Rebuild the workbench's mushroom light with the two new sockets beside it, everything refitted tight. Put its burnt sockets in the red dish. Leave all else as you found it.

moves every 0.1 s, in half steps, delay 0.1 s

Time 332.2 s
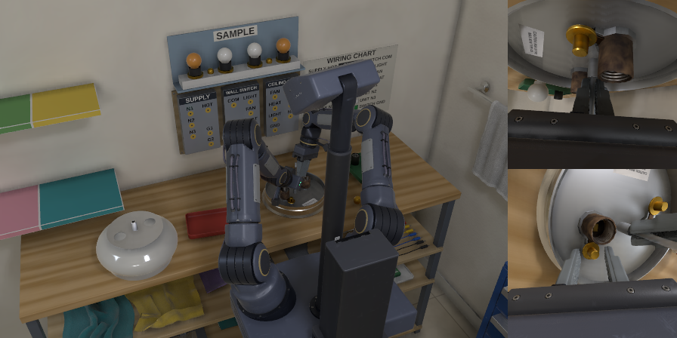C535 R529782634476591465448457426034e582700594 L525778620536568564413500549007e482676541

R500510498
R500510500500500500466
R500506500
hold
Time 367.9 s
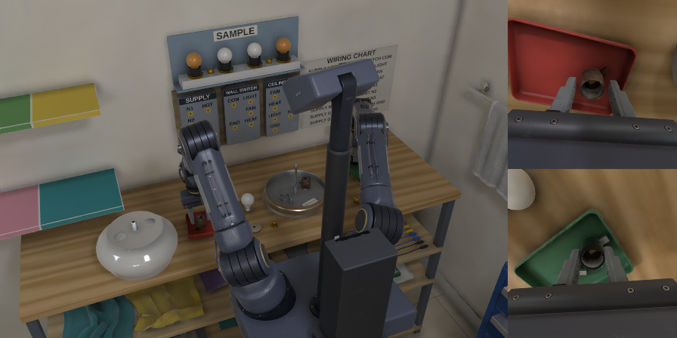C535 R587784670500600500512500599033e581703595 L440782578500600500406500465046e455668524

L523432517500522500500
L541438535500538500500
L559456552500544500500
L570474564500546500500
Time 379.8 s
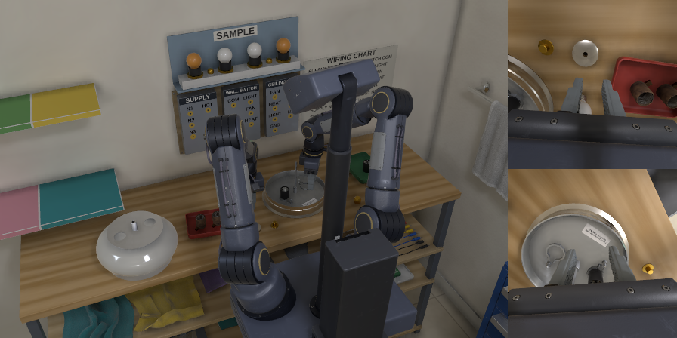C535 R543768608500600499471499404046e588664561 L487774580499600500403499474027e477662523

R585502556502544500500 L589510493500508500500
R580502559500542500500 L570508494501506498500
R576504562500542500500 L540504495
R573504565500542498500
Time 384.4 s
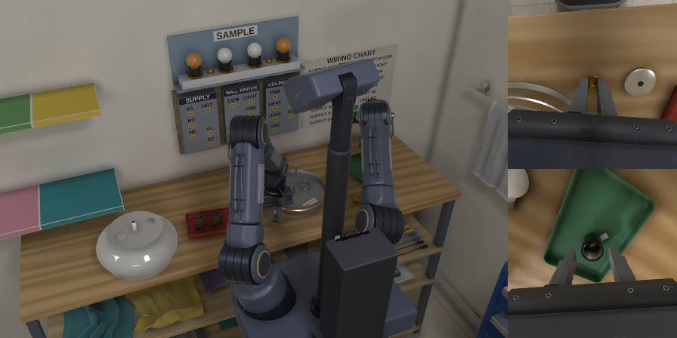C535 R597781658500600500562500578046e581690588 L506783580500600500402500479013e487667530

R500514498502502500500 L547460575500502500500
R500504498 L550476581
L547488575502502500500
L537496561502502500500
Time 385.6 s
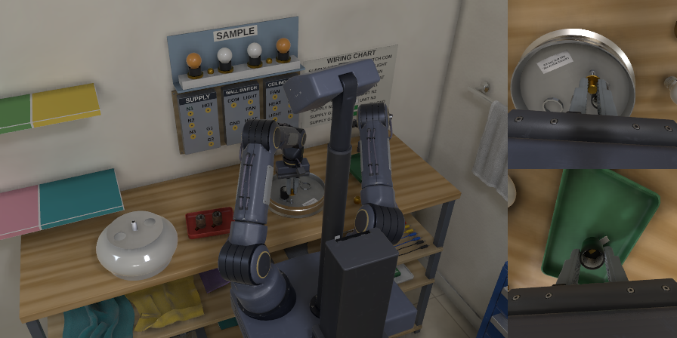C535 R597785658500600500564500577033e581691589 L520776604499600500402499481013e495677541

L498528499
L500524498
L499518496
L497514497
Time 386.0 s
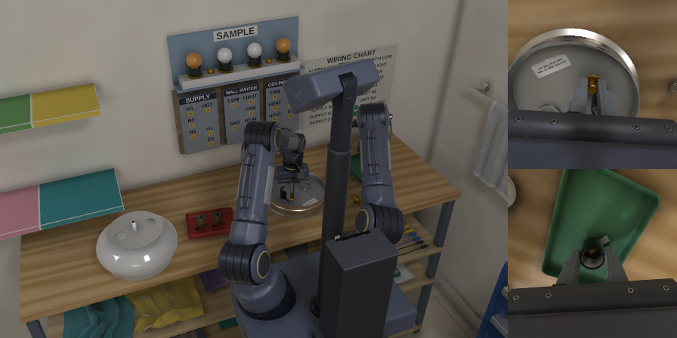C535 R597785658500600500564500577033e581691589 L520781604499600500402499481013e496679543

L498512499
L500510498
hold
hold
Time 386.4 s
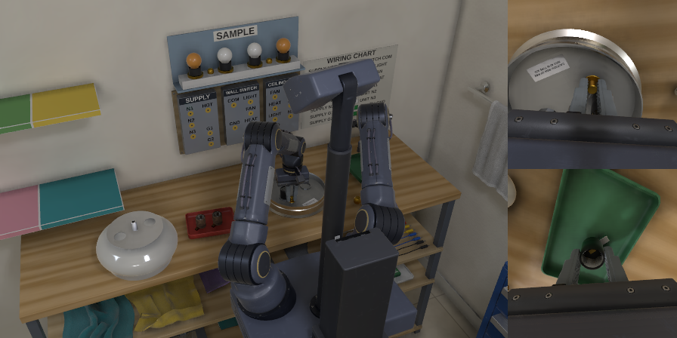C535 R597785658500600500564500577033e581691589 L520784604499600500402499481013e496680544

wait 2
L497508497
L497516497
R500498498 L497522497
L497528495
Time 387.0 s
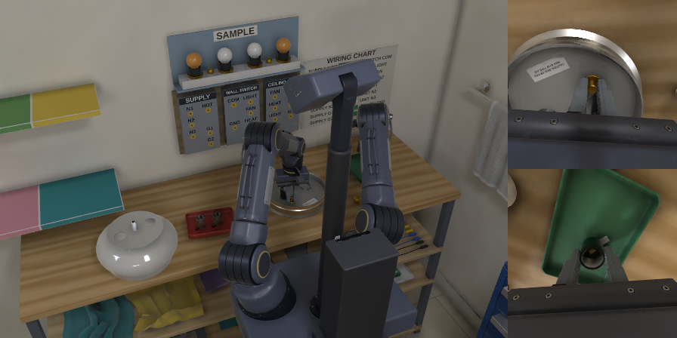C535 R597784657500600500564500577033e581691589 L520784604500600501402500481013e496680544

L497532495
L497534495
hold
hold
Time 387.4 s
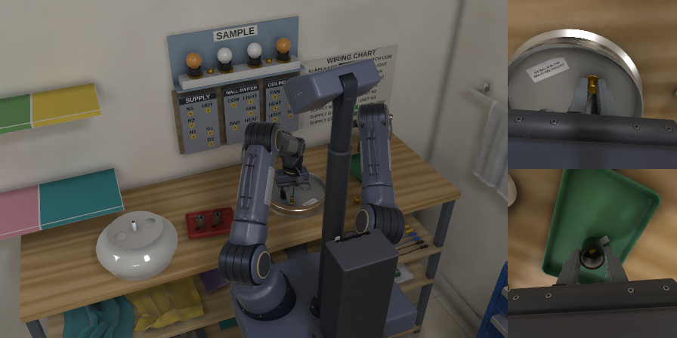C535 R597785657500600500564500577033e581691589 L520784604500600501402500481013e496680544

L497524497
L497516497
L497506497
R500492498 L498500499500500500511
R499468496 L498498499
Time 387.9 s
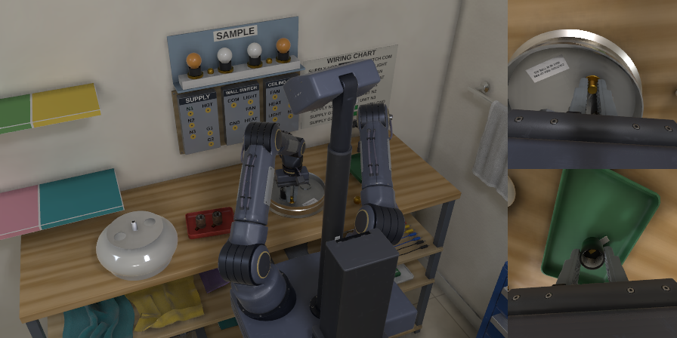C535 R597785658500600500564500577033e581691589 L520784604500600500402500481013e496680544

R492442494500496500500
R469432483500484500500
R444436470500474500500 L499498496
R425450460500468500500
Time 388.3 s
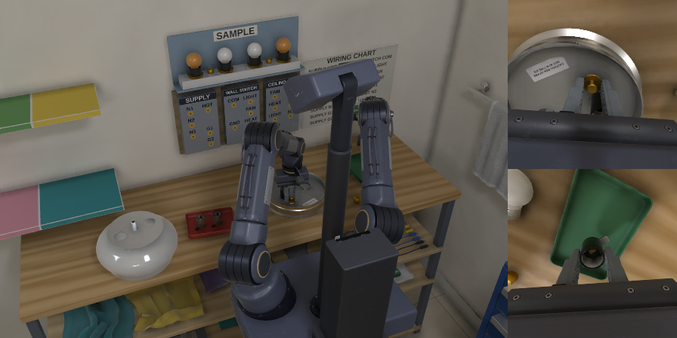C535 R593773656500600500558500582033e579682583 L520784604500600500402500481024e496680544

R416466456500466500500 L500496498
R409476454500466500500 L500486498
R411482453500468500500 L499472496
R409484454500468500500 L499458494
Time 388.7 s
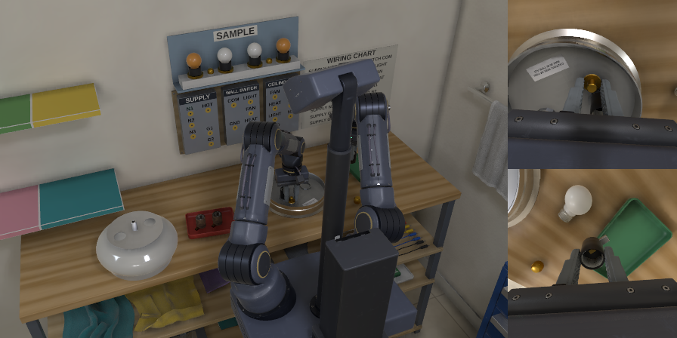C535 R574766647500600501536499593033e573673574 L520782604500600500402500481024e495678543

R409488454500468500500 L494450493
R405492453500466500500 L476436485500496500500
R406496450498466500500 L453428474500492500500
R407500452498468500500 L430436465500492500500
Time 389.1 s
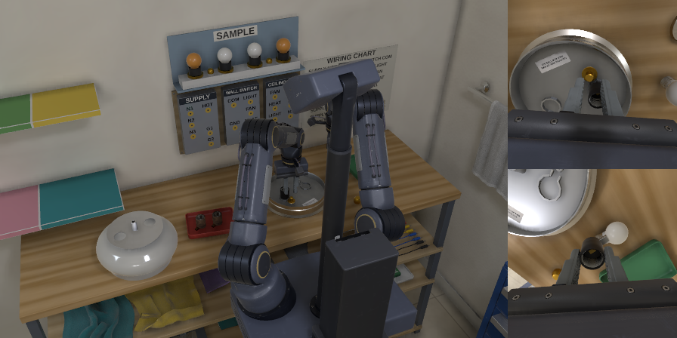C535 R555764637500600501511499599033e567669568 L517770602500600500402500479024e491671536

R409506454500468500500 L416448458500492500503
R425516462500472500500 L411462455500490500500
R443524468500476500500 L409468454498490500500
R469518483500486500500 L407472454498490500500
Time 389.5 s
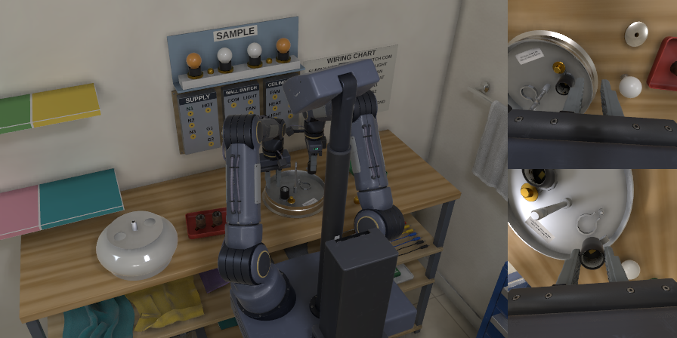C535 R537767628500600500489500599033e561668565 L498759593500600501404500472024e479663524

R490506494 L409474454500492500500
L407478452500492502500
L407480452500490502500
L409480454498490500500
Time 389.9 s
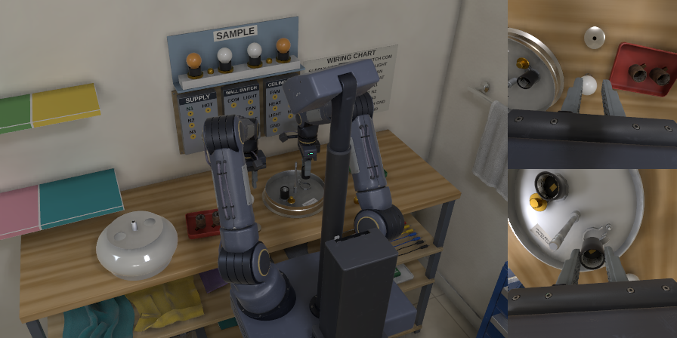C535 R534769627500600500485500599033e561669566 L478754583500600501406500466027e469658512

L407482452498490500500
L408484452500492500503
L407484452500490500500
L407484452500490500500
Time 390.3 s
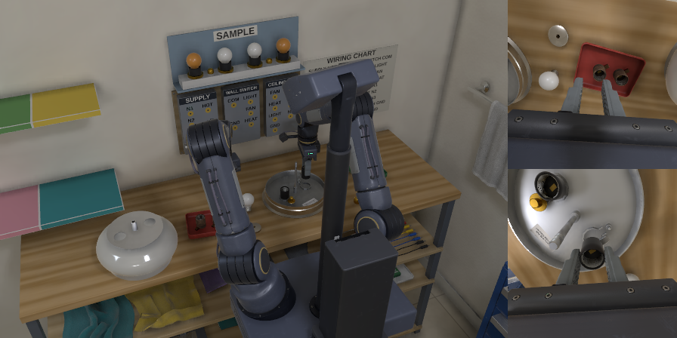C535 R534769627500600500485500599033e561669566 L458750573500600500409500459027e461656502

L405484453500490502500
L407484454499492502500
L407486454498492500500
L407486452500490500500
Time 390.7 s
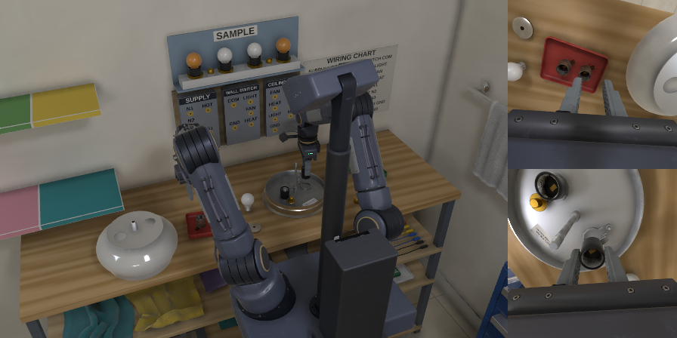C535 R534769627500600500485500599033e561669566 L437747564500600500412500453030e457656494

L407486452500490500500
L407486452500490502500
L407488454500490502500
L407488452500490500500
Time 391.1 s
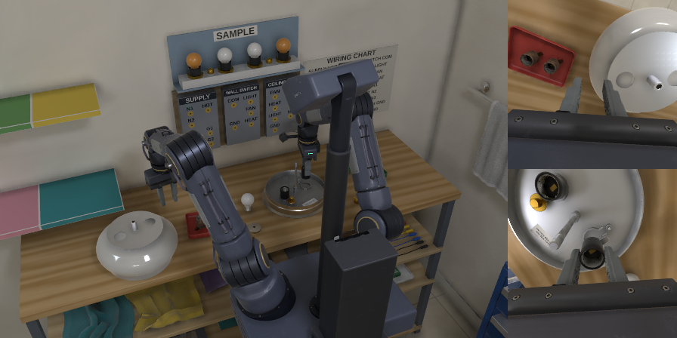C535 R534769627500600500485500599033e561669566 L416745554500600500415500447030e453657491

L409488454500492500503
L421490459500492502500
L436492466499494502500
L462494478
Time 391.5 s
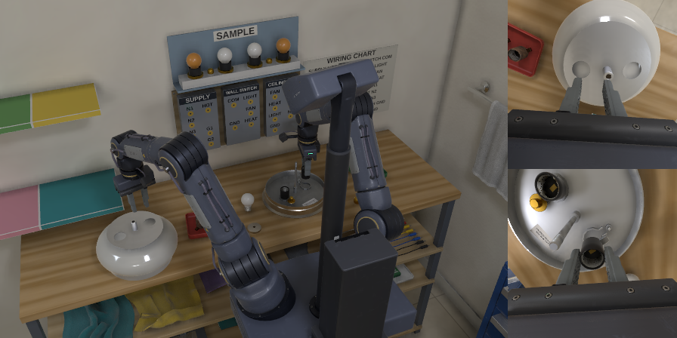C535 R534769627500600500485500599033e561669566 L397743544500600500419500441033e450659492

L488496493500498500500
hold
hold
hold
